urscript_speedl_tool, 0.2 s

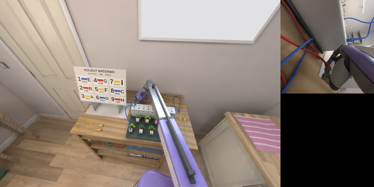R -42 723 663, -54 82 17, -35 -3 -94, 0, tips 17 38 104, 19 60 104, 7 32 75, -8 29 68, -17 30 59. Base. Head 18 43. Camera 1686, 0 68 73, 100 0 0

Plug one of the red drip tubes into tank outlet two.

speedl(in_tool([-0.089, -0.022, -0.170, 0.29, 0.23, 0.47]), a=5)
rq_move(254)
set_thumb([0.000, 0.000, 0.000])
set_index([0.000, 0.000, 0.000])
set_middle([0.003, -0.002, -0.006])
set_ring([0.000, 0.003, -0.006])
set_little([0.004, 0.005, -0.008])
set_base([0.000, 0.000, 0.00])
set_head([0.00, 0.00])
